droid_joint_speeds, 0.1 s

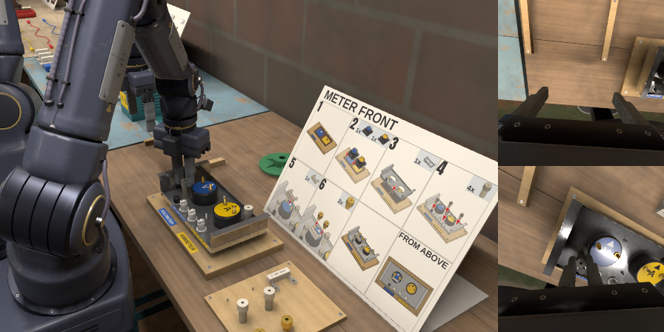R joints -48 43 -11 109 -12 42 18, 350 38 77, 0 0 -100, 52 -85 0, 16. L joints -16 6 -14 124 -24 53 17, 335 238 151, 0 0 -100, 1 -100 0, 110. Torso joints 472. Base. Camera 15 -777 595, 45 74 -49, 85 -52 0

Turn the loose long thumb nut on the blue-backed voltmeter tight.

[-0.20, 0.03, -0.25, 0.00, 0.25, -0.02, 0.77, 1.00, 0.00, 0.00, 0.00, 0.00, 0.00, 0.00, 0.00, 0.00, 0.000, 0.000, 0.000, 0.00]
